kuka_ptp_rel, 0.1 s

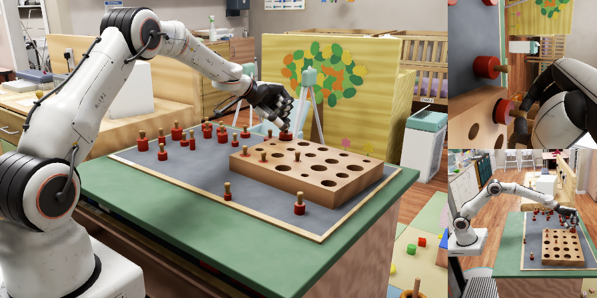R joints -11 44 73 -77 31 14, 902 21 99, 31 -67 -67, 90 43 -2, 2, tips 25 49 154, 26 80 157, 9 64 89, -14 61 79, -31 60 72. Torso joints 446. Base. Camera -171 -627 494, 70 62 -35, 65 -76 -3

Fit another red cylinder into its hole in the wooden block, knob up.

PTP_REL {A1 -0.04, A2 0.22, A3 -0.04, A4 -0.34, A5 -0.04, A6 0.42}
GRIP(0.0)
